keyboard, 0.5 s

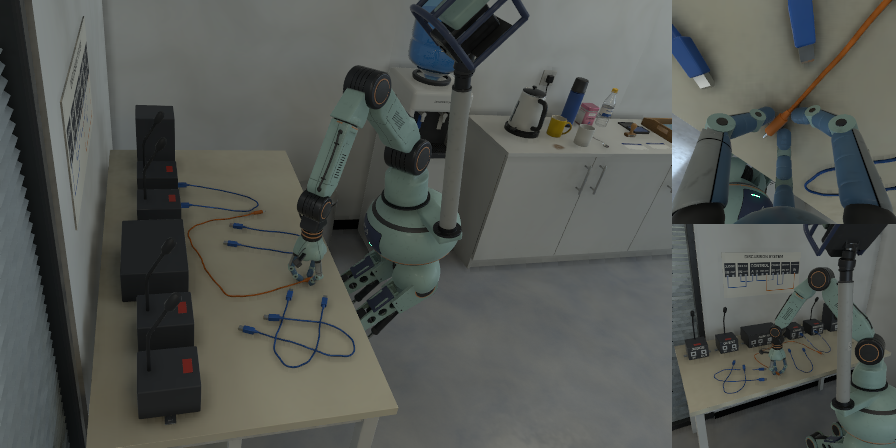R 68 1058 1332, 4 100 2, -63 1 78, 22, tips 0 -21 145, 16 9 145, -16 9 145. Base. Camera 1821, 8 54 84, 99 -14 0

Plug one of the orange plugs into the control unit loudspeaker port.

> x7 thumb 0 8 1 index -7 -4 0 middle 8 -5 -1
